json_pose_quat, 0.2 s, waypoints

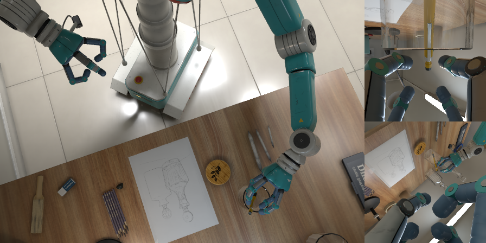R 416 101 317, 7 80 -60, 27 56 78, 5, tips 0 0 123, 19 0 91, 0 19 91, -19 0 91. L 526 603 137, 91 -19 -37, -11 75 -66, 46, tips 0 30 123, 29 0 123, 0 -29 123, -29 0 123. Camera 582 402 1027, -19 -9 -98, -43 90 0
{"right": {"position": [0.416, 0.101, 0.317], "rotation": [0.029, -0.140, -0.883, -0.448], "gripper": 0.005, "thumb": [0.000, 0.000, 0.123], "index": [0.019, 0.000, 0.091], "middle": [0.000, 0.019, 0.091], "ring": [-0.019, 0.000, 0.091]}, "left": {"position": [0.526, 0.603, 0.137], "rotation": [0.496, -0.235, 0.792, -0.267], "gripper": 0.046, "thumb": [0.000, 0.030, 0.123], "index": [0.029, 0.000, 0.123], "middle": [0.000, -0.029, 0.123], "ring": [-0.029, 0.000, 0.123]}}

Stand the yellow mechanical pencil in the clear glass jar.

{"right": {"gripper": 0.006, "thumb": [0.000, 0.000, 0.124], "index": [0.020, 0.000, 0.091], "ring": [-0.020, 0.000, 0.091]}, "left": {"position": [0.507, 0.607, 0.158], "gripper": 0.050, "thumb": [0.000, 0.032, 0.123], "index": [0.032, 0.000, 0.123], "middle": [0.000, -0.032, 0.123], "ring": [-0.032, 0.000, 0.123]}}
